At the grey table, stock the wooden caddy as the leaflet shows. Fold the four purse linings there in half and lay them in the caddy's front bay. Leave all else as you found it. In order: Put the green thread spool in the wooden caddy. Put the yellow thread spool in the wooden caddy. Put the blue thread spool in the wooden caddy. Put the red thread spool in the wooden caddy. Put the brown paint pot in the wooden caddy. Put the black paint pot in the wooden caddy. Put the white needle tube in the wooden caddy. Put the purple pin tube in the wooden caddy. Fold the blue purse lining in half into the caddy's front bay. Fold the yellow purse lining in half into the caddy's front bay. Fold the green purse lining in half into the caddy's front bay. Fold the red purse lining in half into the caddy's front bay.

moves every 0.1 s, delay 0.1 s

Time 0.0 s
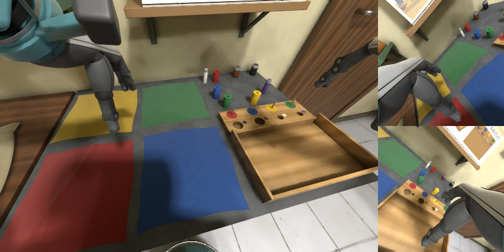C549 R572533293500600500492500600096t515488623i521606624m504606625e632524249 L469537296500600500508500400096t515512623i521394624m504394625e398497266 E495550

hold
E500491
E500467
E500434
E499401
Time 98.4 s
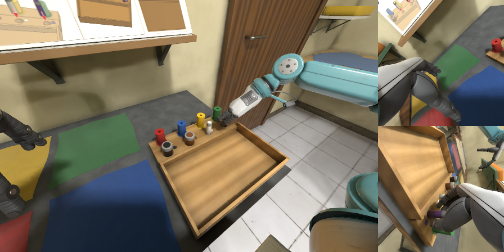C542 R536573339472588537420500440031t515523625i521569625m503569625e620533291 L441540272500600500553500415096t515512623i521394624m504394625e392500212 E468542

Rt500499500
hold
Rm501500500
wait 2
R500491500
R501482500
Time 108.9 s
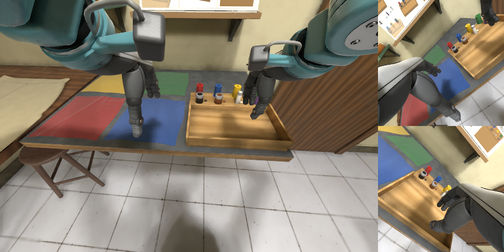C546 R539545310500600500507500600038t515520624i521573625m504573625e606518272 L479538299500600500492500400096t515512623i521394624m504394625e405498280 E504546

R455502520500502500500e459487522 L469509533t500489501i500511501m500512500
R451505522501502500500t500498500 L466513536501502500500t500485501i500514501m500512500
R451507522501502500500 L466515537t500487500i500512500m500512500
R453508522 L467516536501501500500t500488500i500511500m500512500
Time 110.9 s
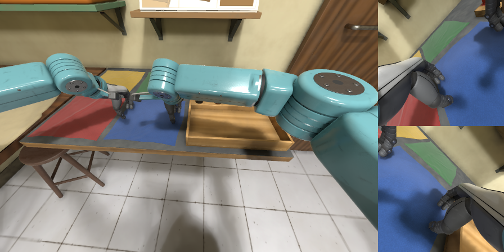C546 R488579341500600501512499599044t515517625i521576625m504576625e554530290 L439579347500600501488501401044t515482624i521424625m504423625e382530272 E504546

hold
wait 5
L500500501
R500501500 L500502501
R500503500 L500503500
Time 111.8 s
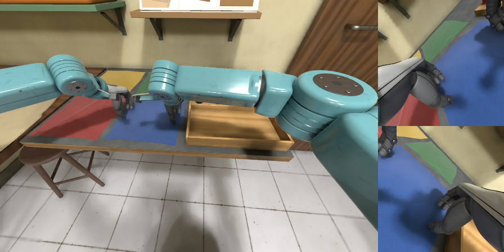C546 R488580341500600501512499599044t515517625i521576625m504576625e554530290 L439579347500600501488501401044t515482624i521424625m504423625e382530272 E504546

R500504500 L500503500
R500503500500499499500 L500503500
R500503500 L500504500
R500503500 L500504500
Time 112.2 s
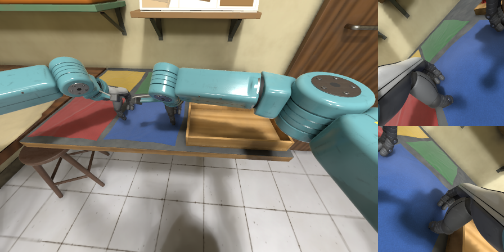C546 R488581341500600501512499599044t515517624i521576625m504576625e554531290 L439580347500600501488501401044t515482624i521424625m504423625e382531272 E504546

hold
hold
R500503501499500500500t500505500i500496500m500495500 L500503500499500501500t500495500i500505500m500505500
R500503501498500500500 L500503500498500501500
Ri500496500m500495500 Lt500495500i500505500m500505500
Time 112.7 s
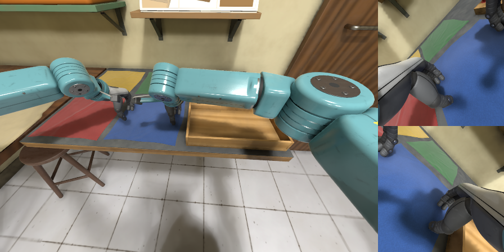C546 R488581341500600501512499599043t515517624i521575625m504575626e554531290 L439581347500600501488501401042t515482624i521425625m504425625e382531273 E504546

Rt500505500i500496501m500494500 Lt500495500i500505500m500505500
Rt500505500m500499500 Lt500495500i500505500m500505500
Rt500505500i500495500 Lt500495500i500506500m500505500
Rt500505500i500492500 Lt500494500i500507500m500505500
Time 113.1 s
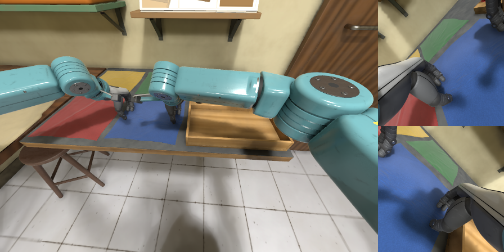C546 R488581341500600500512500599035t515522625i521571626m504573626e553531290 L439581347500600500488500401034t515479625i521428626m504431625e383531273 E504546

Rt500505500 Lt500494499i500508499m500505500
R500504498t500505500i500497499 Lt500494500i500503499m500505500
Rt499505500 Lt500495500m500505500
Rt499505500 Lt500496500m500505500
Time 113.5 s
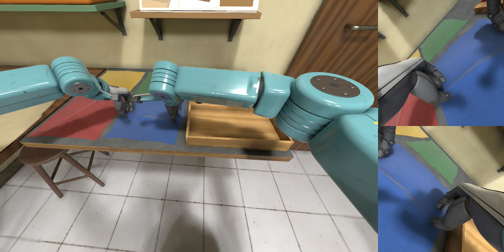C546 R488581342500600501512499599027t516529625i521569627m504573626e554531290 L439581347500600500488500401022t515471624i521432626m504438625e383531273 E504546

Rt500505500 Lt500495500m500505500
Rt500505500 Lt500495500m500505500
Rt500505500 Lt500494500m500505500
Rt500506500 Lt500493499m500505500
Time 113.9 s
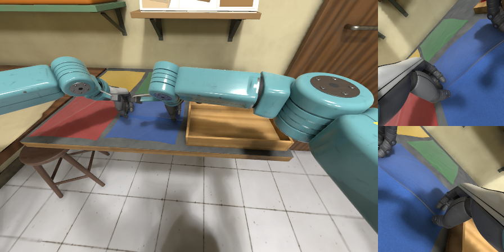C545 R487581341500600500512500599022t515533625i521567625m504573626e554531290 L439581347500600500488500401016t515468625i521432625m504443625e383531273 E504546

Rt500503499i500499500m500499500 Lt500492499m500505500
Rt501513495i500492498m500495498 Lt500492499m500505500
Rt502523491i499486496m500491498 Lt500492499m500505500
Rt503528488i499483494m500490497 Lt500491499
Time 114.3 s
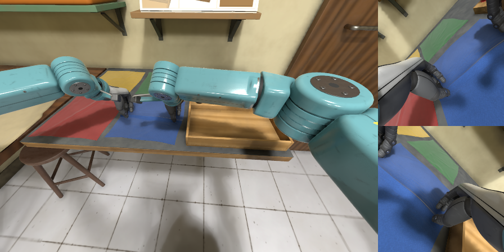C545 R487581341500600499511501599017t515536625i521565625m504571625e554531291 L439581347500600500488500401009t515465626i521433625m504450626e383531273 E504546

Rt502518491 Lt500490499
Rt502511494 Lt500490499
hold
Rt502510495i499488496 Lt501485494i500507498m500505497
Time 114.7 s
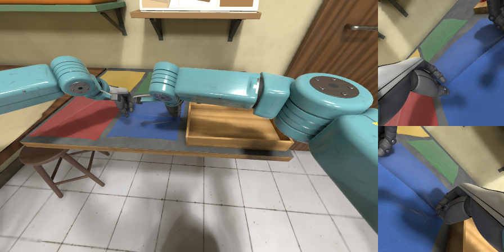C545 R488581341500600500512500599000t516553619i521559623m504562622e554531290 L439581347500600500488500401004t515462626i521433625m504452626e383531273 E504546

Rm500498500 Lt502473490i499515496m501508495
Rt503510495 Lt503468485i499518494m501511493
Rt503511495i499487495 Lt502477489m501508495
hold
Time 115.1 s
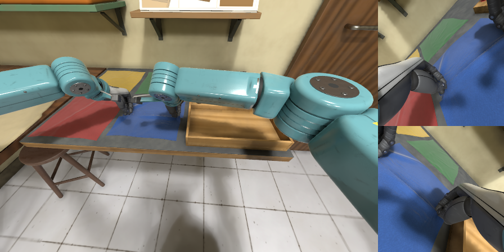C546 R487581341500600500512500599000t515553618i521559624m504561623e554531290 L439581347500600500488500401000t517449623i521439624m505455624e383531273 E504546

Rm500498500 Lt502481490m500503499
Rt504511495
Ri500486495m500498499
R501500500m500498499 L499499500
R500498500t504511494 L499497501
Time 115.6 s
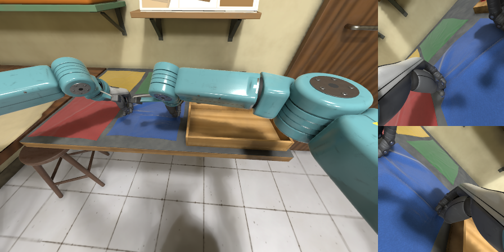C546 R488581341500600500512500599000t514554619i521558624m504560623e554531290 L439581347500600500488500401000t515446622i521439624m504461622e383531273 E504546

R499495500t504512494m500497499 L500494501
R500492500 L501492500
R500490500 L501490500
R500489500i498487495 L500489500
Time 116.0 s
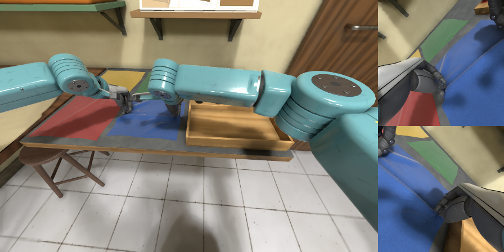C546 R488580341500600499512500599000t514555619i522557624m504560623e554530290 L439580347500600500488500401000t515446622i521439624m505461622e383530273 E504546

R500487500 L500487500
R500486500 L500486500
R500486500t505512494m500497499 L500486500t503484490m500497499
R500487500 L500486500t503486491i500513496
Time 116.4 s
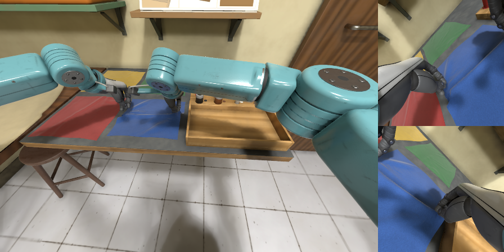C546 R488574341500600499512500599000t513555619i521557624m504560623e554528290 L439574347500600500488500401000t515446622i521439624m505461622e383529273 E504546

R500491500i499486494 L500491500t502494495i500507498m500495501
Lt500502499i500502500m500494503
Rm500496499 Lt499509502i500498501m500492504
R500500501 L500500500i500498501
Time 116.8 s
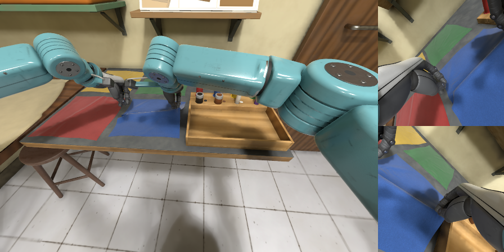C546 R488570341500600499512501599000t513555619i521557624m504560623e553526290 L439570347499600500488500401000t516447620i521438624m505458620e383527273 E504546

Rt505513494
R500500500
Rt503488505i500502501m500502502 Lt498510502i500501500m499496502
Rt503492505i500499501m500498502 Lt498507502i500504500
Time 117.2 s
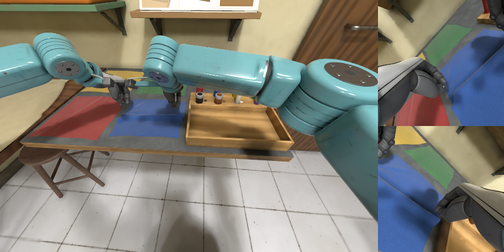C546 R488570341500600499512501599000t513555619i521557624m504559623e553526290 L439570347499600500488500401000t517451621i522436625m505454623e383527273 E504546

Rt502481505i500503501m501501501 Lt498516502i500503500m500492501
Rt502482502i500508500m501507500 Lt498518501i500496500m500488501
Rt502482500i500514500m500513500 Lt499519501i500489500m500485501
Rt500478500i500517500m500513500 Lt500518501i500485500m500483501
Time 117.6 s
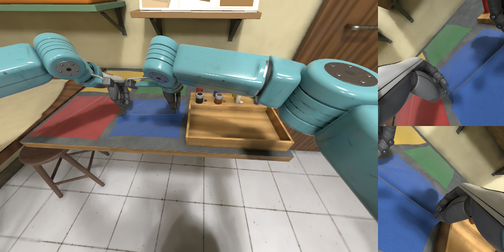C546 R488570341500600499512501599008t515539625i521561626m504561625e553526290 L439570347499600500488500401010t515466624i522438625m504445624e383527273 E504546

Rt500477500i500517500m500515500 Lt500517500i500483500m500483500
Rt499479500i500516500m500516500 Lt500517500i500484500m500482500
Rm500512500 Lt500511500m500484500
Rm500507500
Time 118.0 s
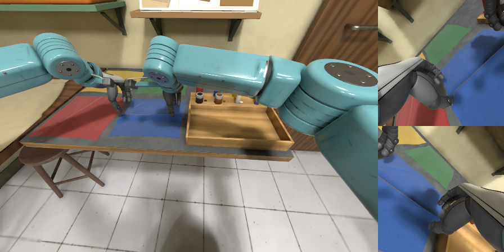C546 R488570341500600499512501599054t515513625i521582626m504581625e553526290 L439570347499600500488500401053t514488624i522418626m504423625e383527273 E504546

hold
Lt501500500
hold
hold
R500502502 L501502500500499500500
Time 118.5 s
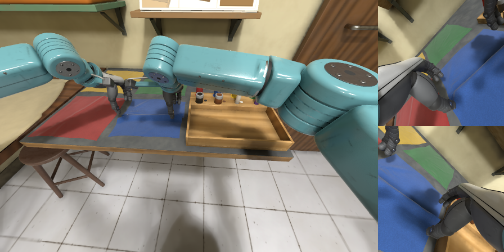C546 R488570341500600499512501599066t515506625i521587626m504587625e553526290 L439570347499600500488500401066t515494624i522413626m504413625e383527273 E504546

R499504503500499500500 L502505500500498500500
R499507504500498500500 L502507500500498500500e502498502
R499508505500497500500 L503508500500497499500
R500508505 L503508500
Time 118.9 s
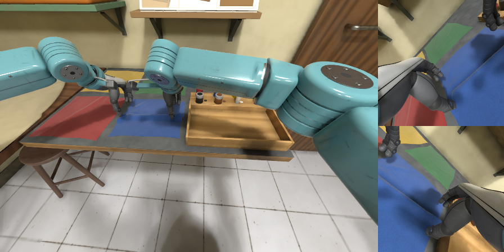C546 R487572342500600499510501600066t515506625i521587626m504587625e553527290 L440572347500600500491500400066t515494624i522413626m504413625e383527273 E504546

R500508504500499501500 L502509500499498500500
R499509502500499501500 L501509500
R500509501 L501509500
R500509500 L500509500
